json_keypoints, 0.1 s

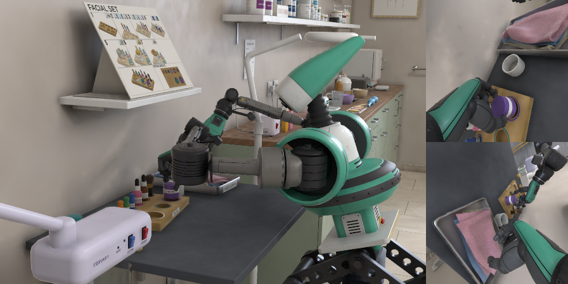R 605 -322 907, 44 -11 -89, -11 98 -18, 36, tips 15 21 124, 21 72 125, 4 73 125, -12 72 122, -27 75 109. L 596 -14 853, 10 19 -98, -87 50 0, 27, tips 15 -18 124, 15 -75 125, 7 -45 63, -10 -43 56, -22 -42 51. Base. Camera -240 1652 1343, 38 -91 -18, -92 -39 2
{"right": {"points": [551.4, -308.5, 1014.1, 607.7, -349.4, 912.3, 601.3, -294.2, 902.2], "thumb": [14.9, 21.0, 124.4], "index": [21.0, 72.2, 125.4], "middle": [4.1, 72.8, 125.2], "ring": [-12.1, 72.4, 121.5], "little": [-27.3, 74.9, 109.2]}, "left": {"points": [583.6, -36.2, 969.9, 575.6, -2.2, 852.7, 616.2, -25.8, 852.5], "thumb": [15.2, -17.7, 124.4], "index": [15.2, -74.7, 125.0], "middle": [6.7, -44.7, 62.9], "ring": [-10.1, -42.9, 56.0], "little": [-21.9, -42.0, 50.7]}, "base": [0.0, 0.0, 0.000]}

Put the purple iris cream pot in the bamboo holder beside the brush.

{"right": {"points": [551.4, -308.4, 1014.1, 607.7, -349.5, 912.4, 601.3, -294.0, 902.2], "thumb": [15.1, 20.4, 124.2], "index": [21.0, 72.0, 125.3], "middle": [4.0, 72.7, 124.8], "ring": [-12.1, 72.9, 121.9], "little": [-27.2, 75.1, 109.2]}, "left": {"points": [585.2, -34.8, 968.8, 583.6, -4.9, 851.5, 610.9, -20.9, 851.3], "thumb": [17.3, -39.5, 119.2], "index": [17.6, -53.9, 120.1], "middle": [6.7, -44.7, 62.8], "ring": [-10.4, -42.3, 56.3], "little": [-21.2, -41.5, 51.0]}, "base": [0.0, 0.1, 0.000]}
